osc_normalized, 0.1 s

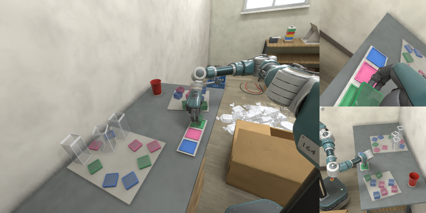R 260 -421 65, -2 3 -100, 57 82 1, 49, tips 16 14 124, 24 78 125, 6 78 125, -10 42 56, -22 42 51. Base. Camera 482 177 577, -4 -83 -56, -98 14 -13

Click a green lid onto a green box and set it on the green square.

[-0.007, -0.004, -0.016, 0.000, 0.000, 0.000, 0.28, 0.000, 0.000, 0.000, 0.000, 0.000, 0.000, 0.000, 0.000, 0.000, 0.000, 0.000, 0.000, 0.000, 0.000, 0.000, 0.000, 0.000, 0.000]
